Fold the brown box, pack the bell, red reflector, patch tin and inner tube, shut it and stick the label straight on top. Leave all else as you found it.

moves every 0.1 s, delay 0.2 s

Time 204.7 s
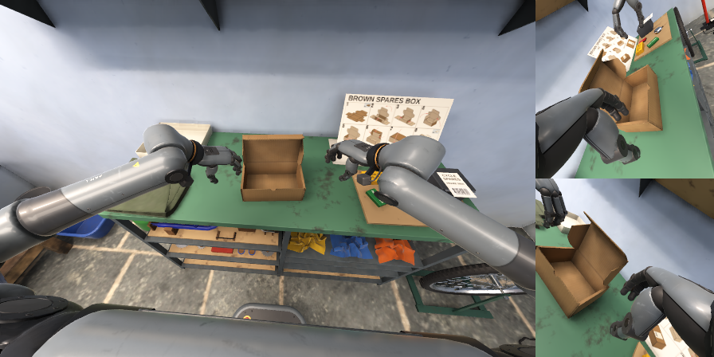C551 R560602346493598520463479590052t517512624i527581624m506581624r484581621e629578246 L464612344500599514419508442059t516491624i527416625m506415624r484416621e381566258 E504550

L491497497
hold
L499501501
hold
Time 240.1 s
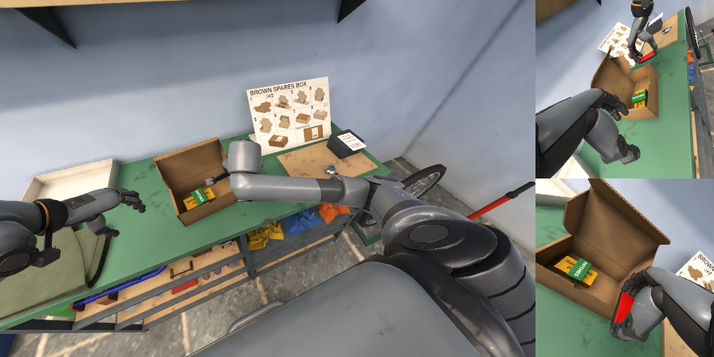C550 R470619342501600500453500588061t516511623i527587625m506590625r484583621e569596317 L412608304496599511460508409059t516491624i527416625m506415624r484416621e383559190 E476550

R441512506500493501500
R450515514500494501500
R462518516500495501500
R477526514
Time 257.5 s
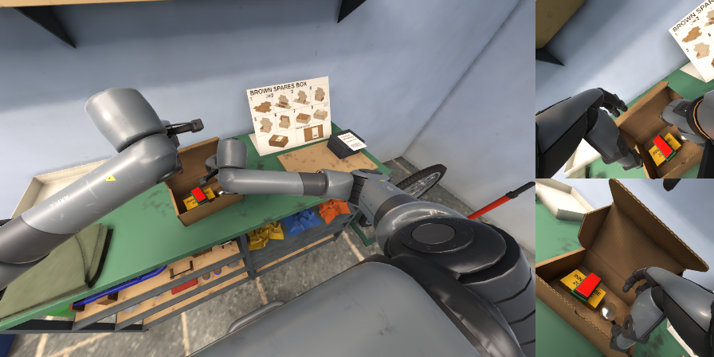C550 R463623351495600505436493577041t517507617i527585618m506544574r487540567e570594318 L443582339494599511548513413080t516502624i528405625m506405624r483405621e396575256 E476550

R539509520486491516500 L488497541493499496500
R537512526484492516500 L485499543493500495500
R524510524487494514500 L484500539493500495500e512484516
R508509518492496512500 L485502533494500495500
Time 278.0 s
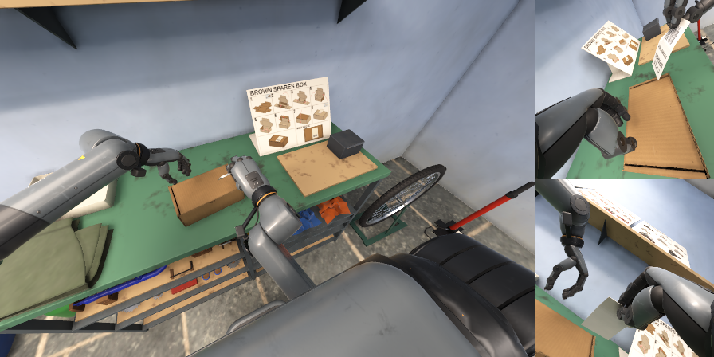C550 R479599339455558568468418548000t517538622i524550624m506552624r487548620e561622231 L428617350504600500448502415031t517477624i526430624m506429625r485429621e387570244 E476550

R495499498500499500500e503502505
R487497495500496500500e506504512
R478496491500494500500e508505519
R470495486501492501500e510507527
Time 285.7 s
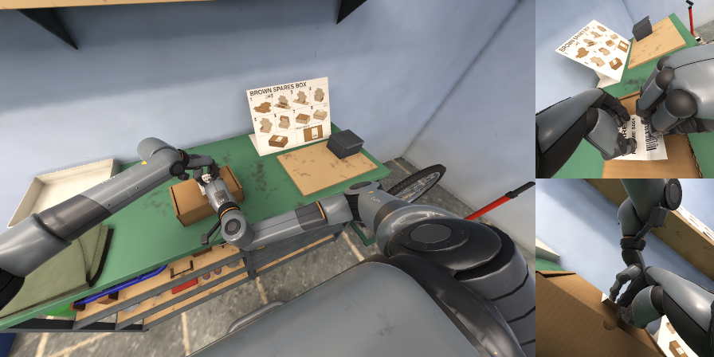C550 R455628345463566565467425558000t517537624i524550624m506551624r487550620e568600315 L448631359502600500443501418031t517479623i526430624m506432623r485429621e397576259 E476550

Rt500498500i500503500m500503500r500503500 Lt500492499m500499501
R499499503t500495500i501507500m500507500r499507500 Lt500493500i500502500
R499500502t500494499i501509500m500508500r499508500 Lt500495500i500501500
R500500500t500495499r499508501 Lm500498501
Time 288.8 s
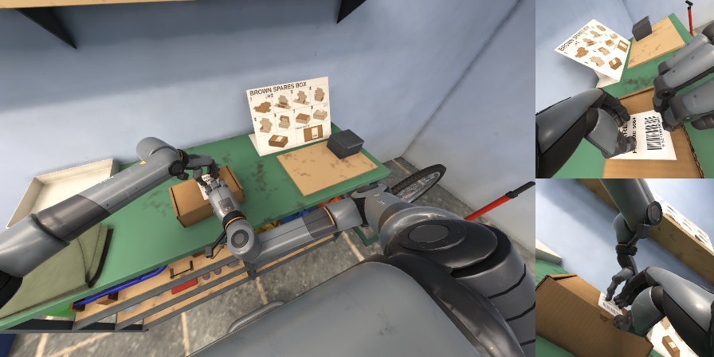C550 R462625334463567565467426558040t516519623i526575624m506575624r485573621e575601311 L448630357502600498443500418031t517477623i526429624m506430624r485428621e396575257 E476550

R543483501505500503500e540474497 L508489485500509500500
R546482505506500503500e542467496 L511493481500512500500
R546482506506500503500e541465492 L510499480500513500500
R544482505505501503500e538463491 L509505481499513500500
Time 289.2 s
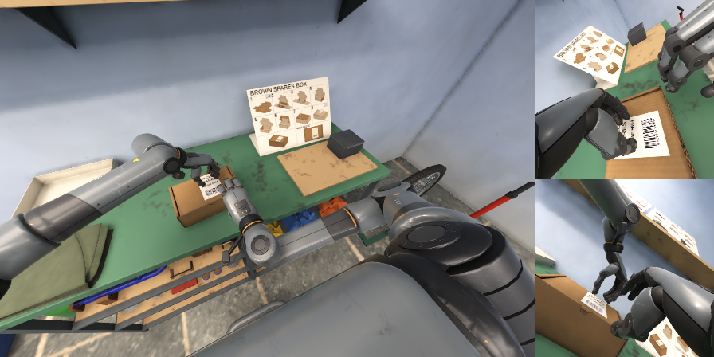C550 R475620332461563568469422554051t516513623i527581624m506581624r484581621e587595310 L450626354502600498437500422035t517479623i526427624m506427624r485427621e395573256 E476550

R537484504505501503500 L506509486499510500500
R527489503504500502500 L503512493
R517494503502500501500 L502514497
L501514499
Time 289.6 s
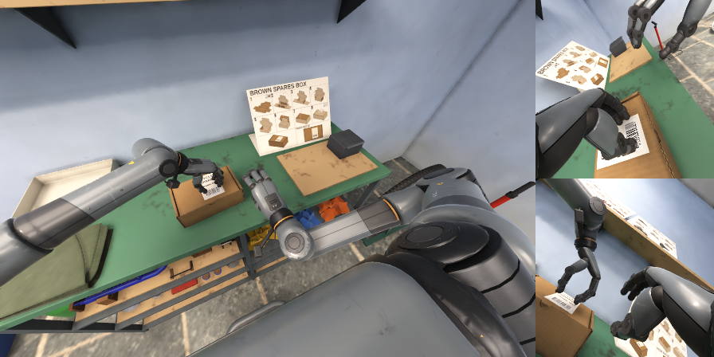C550 R493611335459555572473417548052t516513623i527581624m506581624r484581621e603579306 L454627346502600497424500435035t517479623i526427624m506427624r485427621e393574254 E476550

L499513500
L498515500
L498517500499500500500
R499502502500500500500 Li500499501m500498502
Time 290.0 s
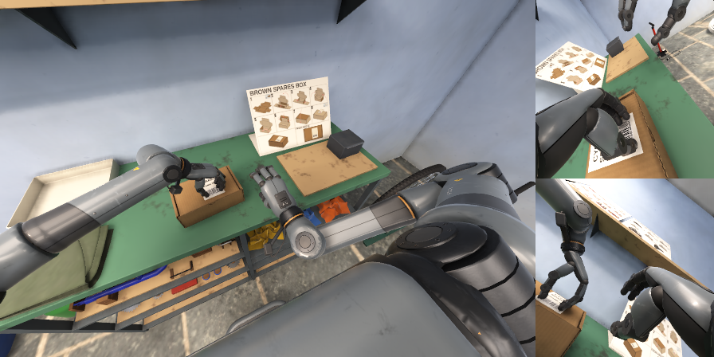C550 R498610335458553573473415546052t516513623i527581624m506581624r484581621e606574305 L454631346502600498424500435035t517480623i526428624m506428623r485427621e394576254 E476550

R499502503 L498518500
Lt499499501
L497518499m500496503
Lt499498501
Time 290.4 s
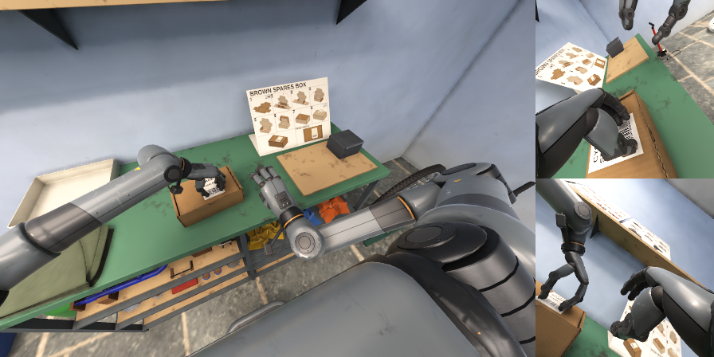C550 R498610336458553574474415546052t516513623i527581624m506581624r484581621e606574306 L454631347502600499424501436035t517480623i526429625m506429623r485427621e394576255 E476550

Lm500496503
Li500498500m500495502
L497518499i500498500
L497511499i500498500m500494503
L498502500i500498500e498496499
L497495502i500499500
L496488505i500501500m500495502
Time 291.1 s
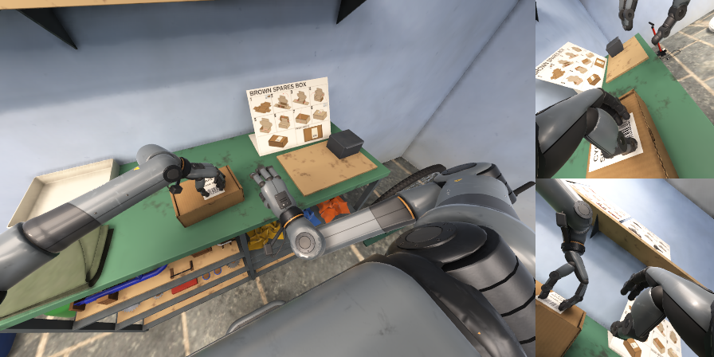C550 R498610335458553574474415546052t516513623i527581624m506581624r484581621e606574305 L454631346502600498424500435035t517478624i526427625m506428624r485427621e394576254 E476550

L492486515t500501499m500499500
L486489526m500503498
L482497532
L482503533
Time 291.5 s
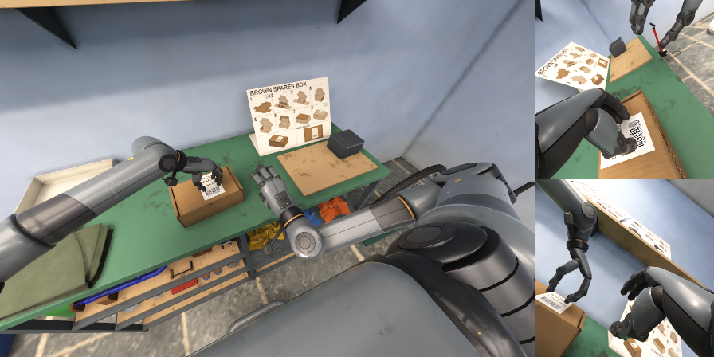C550 R498610335458553574474415546052t516513623i527581624m506581624r484581621e607574305 L451626351502600497424500435037t516479624i526427625m506424626r485427621e394573256 E476550

L486510524
L493513512m500501500
L497514504
L499513500
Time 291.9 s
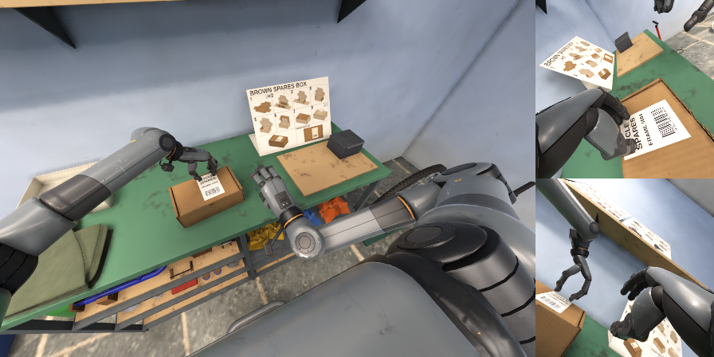C550 R498610335458553573474415546052t516513623i527581624m506581624r484581621e607574304 L445630362502600497424500435036t516479623i526427625m506427625r485427621e401573264 E476550

L498515499
L498517499m500499501
L498518499
Lt501499501m500498502
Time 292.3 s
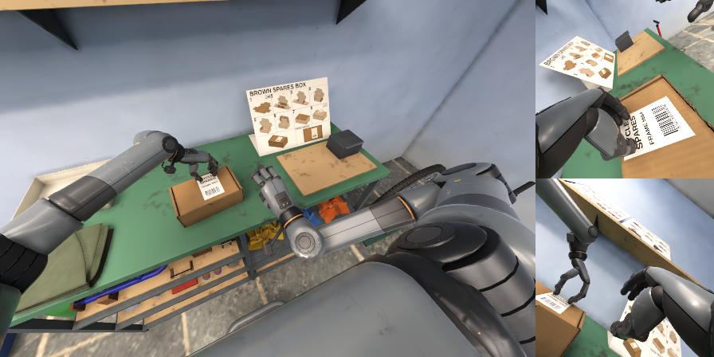C550 R498610335458553574474415546052t516513623i527581624m506581624r484581621e606574306 L444631364502600499424501435035t516480623i526428625m506429624r485427621e402575266 E476550

L497519499
Lm500497502
hold
L497519499
L497518499t501501501i500497500m500494502r500498500
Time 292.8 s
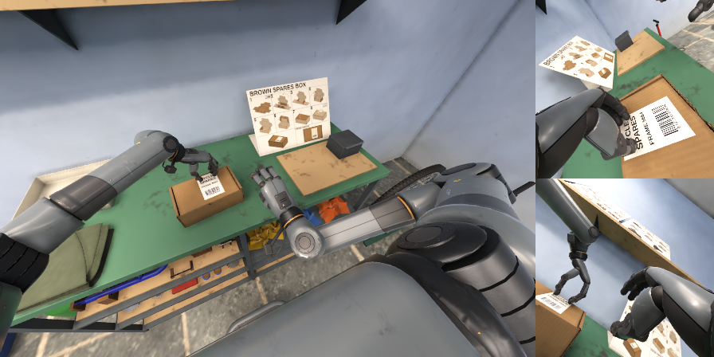C550 R497610336458553574474415546052t516513623i527581624m506581624r484581621e606574306 L444631364502600499424501436035t516480624i526428625m506429624r485427621e402575266 E476550

L497510499t501508501i501490500m500487502r499492500
L497499499t502516500i502483499m500483502r499488500
L497487498t501519499i502483499m500480501r499490500e493490497
L497476495500498500500t500509499i501494500m500481500
L490473481500493500500t499501499i500501500m500497499
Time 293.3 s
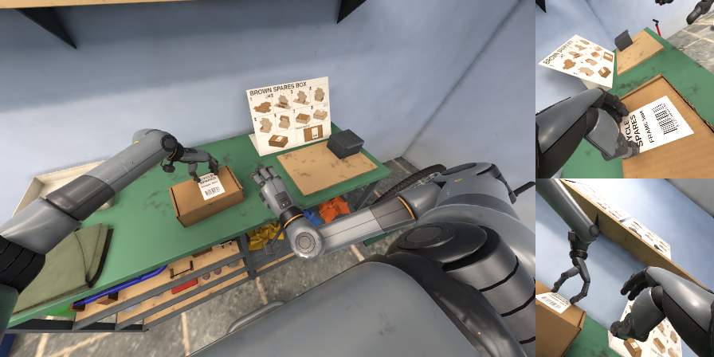C550 R498610335458553573474415546052t516513623i527581624m506581624r484581621e607574305 L444629362502600497424500435057t518490624i527415624m506417625r484417621e402574264 E476550

L483477466500488500500t499498500m500505499
L477481458500486501500t499498500i500503500
L474483456500485501500m500504500
L474484456500484500500
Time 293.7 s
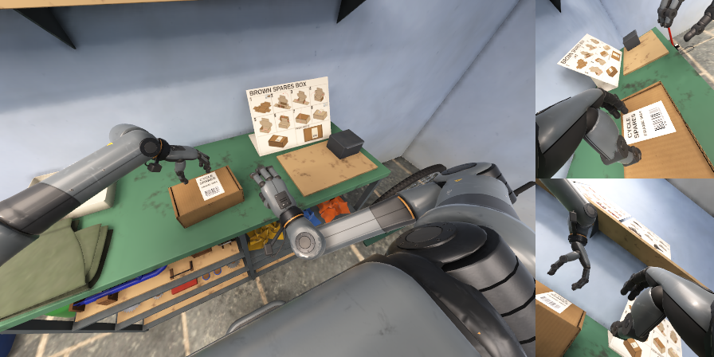C550 R498610335458553573474415546052t516513623i527581624m506581624r484581621e606574305 L439619353501600498432500426065t517494623i527413624m506411624r484414621e392569255 E476550

L476484457500484500500
R501500500 L476483456500483501500
L475483456500484501500
L478485461500486500500e494470453
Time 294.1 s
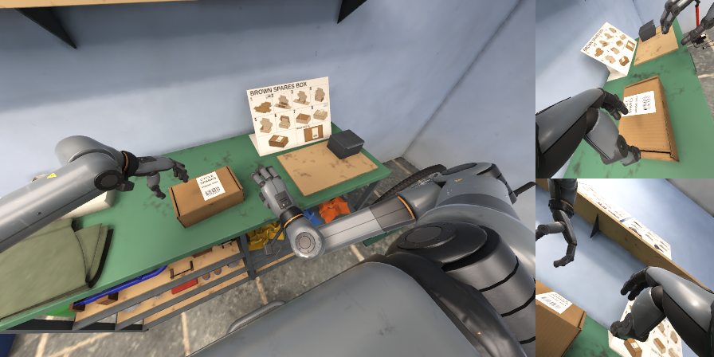C550 R498610335458553573474415546052t516513623i527581624m506581624r484581621e607574305 L426610330500600500456500410063t517493623i527414624m506413624r484414621e380560226 E476550

L480488466499488500500
L486492477499491501500
L492495487499495501500
L496498495499498500500
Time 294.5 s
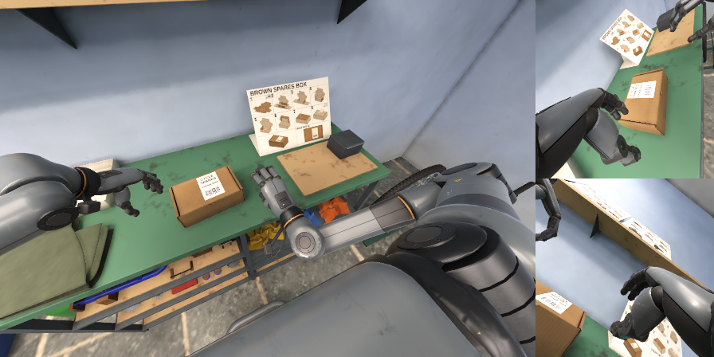C550 R498610335458553573473415546052t516513623i527581624m506581624r484581621e607574305 L419605317500600500471500404063t517493623i527414624m506413624r484414621e379550212 E476550

L499500499
hold
hold
hold
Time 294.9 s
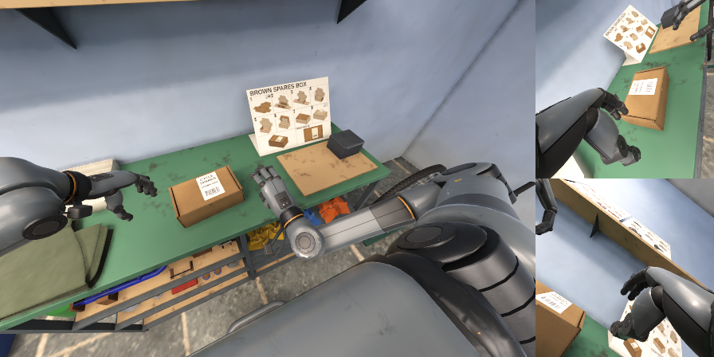C550 R498610335458553573473415546052t516513623i527581624m506581624r484581621e607574305 L418604314500600500474500403063t517493623i527414624m506413624r484414621e380547207 E476550

hold
hold
hold
hold
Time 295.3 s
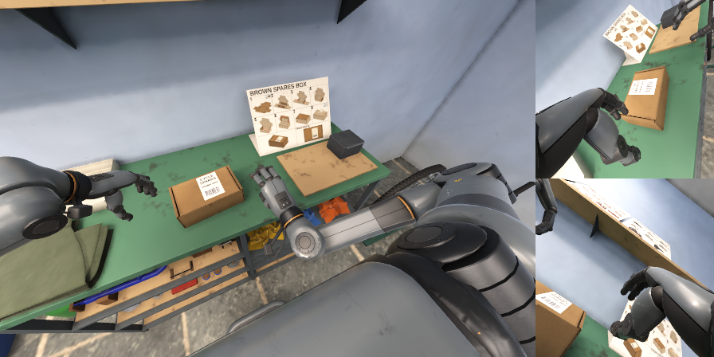C550 R498610335458553573474415546052t516513623i527581624m506581624r484581621e607574305 L417604314500600499474499403063t517493623i527414624m506413624r484414621e380547207 E476550

hold
hold
hold
hold
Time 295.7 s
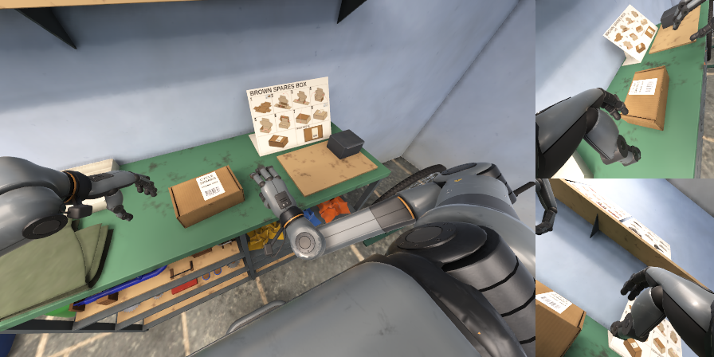C550 R498610335458553573474415546052t516513623i527581624m506581624r484581621e607574305 L417604314500600499474499403063t517493623i527414624m506413624r484414621e380547207 E476550

done
